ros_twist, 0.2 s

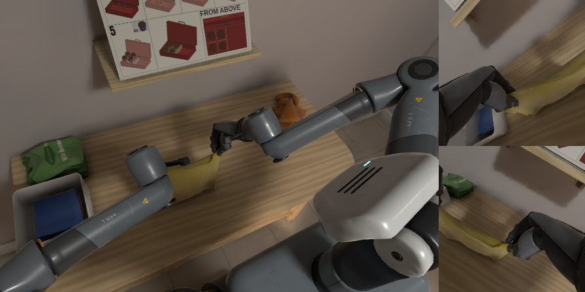R 481 -65 1031, -9 22 -97, 99 -3 -10, 0, tips 13 40 123, 24 54 124, 6 58 125, -13 50 121. L 490 150 1018, -8 0 -100, -100 2 8, 0, tips 16 -37 125, 24 -52 125, 6 -52 125, -13 -48 121. Base. Camera 66 227 1757, 48 -34 -81, -46 -88 10

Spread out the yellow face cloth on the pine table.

right_twist: {linear: {x: 0.048, y: 0.001, z: -0.069}, angular: {x: 0.00, y: 0.00, z: 0.00}}
right_gripper: {position: 0.000}
right_thumb: {thumb_x: 0.000, thumb_y: 0.000, thumb_z: 0.000}
right_index: {index_x: 0.000, index_y: 0.000, index_z: 0.000}
right_middle: {middle_x: 0.000, middle_y: 0.000, middle_z: 0.000}
right_ring: {ring_x: 0.000, ring_y: 0.000, ring_z: 0.000}
left_twist: {linear: {x: 0.046, y: 0.000, z: -0.066}, angular: {x: 0.00, y: 0.00, z: 0.00}}
left_gripper: {position: 0.000}
left_thumb: {thumb_x: 0.000, thumb_y: 0.000, thumb_z: 0.000}
left_index: {index_x: 0.000, index_y: 0.000, index_z: 0.000}
left_middle: {middle_x: 0.000, middle_y: 0.000, middle_z: 0.000}
left_ring: {ring_x: 0.000, ring_y: 0.000, ring_z: 0.000}
cmd_vel: {linear: {x: 0.000, y: 0.000}, angular: {z: 0.00}}
